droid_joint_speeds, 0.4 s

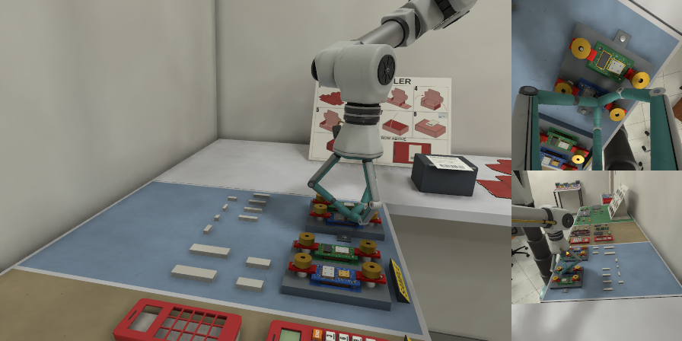R joints 36 78 -72 126 -121 68 56, 262 -296 2, 1 0 -100, -100 6 -1, 0, tips 0 -3 165, 5 4 166, -5 4 166. Torso joints 494. Base. Camera 308 315 298, 21 -93 -30, -97 -22 2

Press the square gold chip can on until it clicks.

[-0.02, -0.02, -0.01, -0.05, 0.01, -0.02, -0.02, 0.83, 0.000, 0.019, -0.020, -0.020, -0.012, -0.021, 0.023, -0.014, -0.020, -0.001, 0.000, 0.000, 0.000]
